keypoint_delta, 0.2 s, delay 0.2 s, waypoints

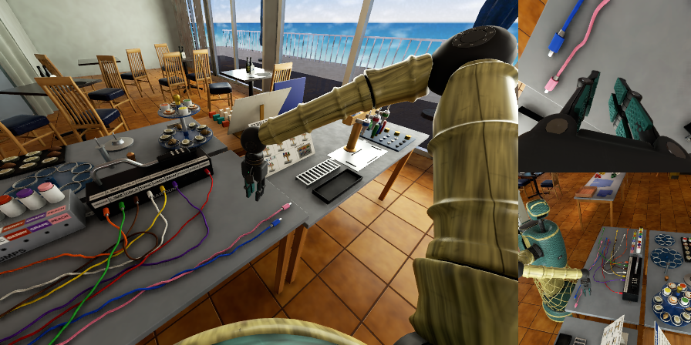R -16 521 532, 0 100 0, -88 0 47, 28. Base. Camera 1427, 0 62 78, 100 0 0

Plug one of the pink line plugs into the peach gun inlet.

R585504487494499487510500509 B500500500
